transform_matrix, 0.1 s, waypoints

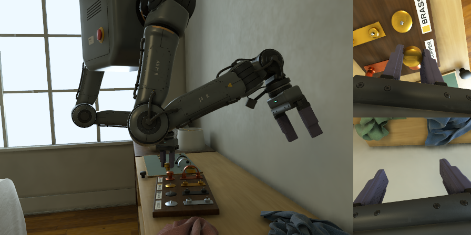R 284 -480 327, 21 -39 -90, 42 86 -28, 94. L 277 168 112, 0 1 -100, -48 88 1, 33. Base. Camera -396 -874 448, 57 81 -9, 82 -58 -3
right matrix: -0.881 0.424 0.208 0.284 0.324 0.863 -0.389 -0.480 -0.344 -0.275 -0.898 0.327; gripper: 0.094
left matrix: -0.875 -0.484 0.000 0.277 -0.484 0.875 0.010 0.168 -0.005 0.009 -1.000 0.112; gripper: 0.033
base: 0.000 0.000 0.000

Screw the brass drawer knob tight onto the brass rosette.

right matrix: -0.881 0.424 0.211 0.285 0.325 0.865 -0.383 -0.480 -0.345 -0.269 -0.899 0.327
left matrix: -0.862 -0.506 0.002 0.262 -0.506 0.862 -0.001 0.130 -0.001 -0.002 -1.000 0.087; gripper: 0.000
